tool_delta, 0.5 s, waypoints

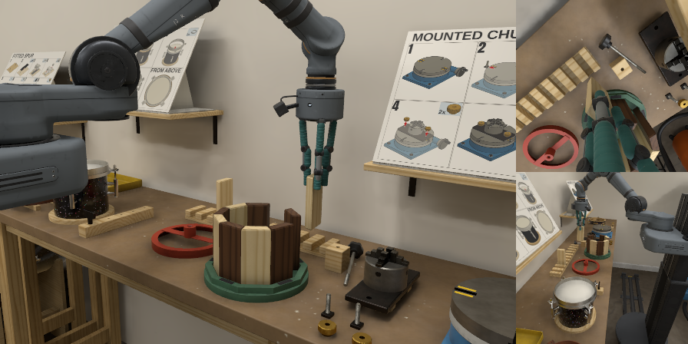R 131 229 945, 0 100 1, 85 0 -52, 27. Base. Camera 414, 0 22 98, 100 -1 0

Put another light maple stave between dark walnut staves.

R391552513501499476490 B500500500
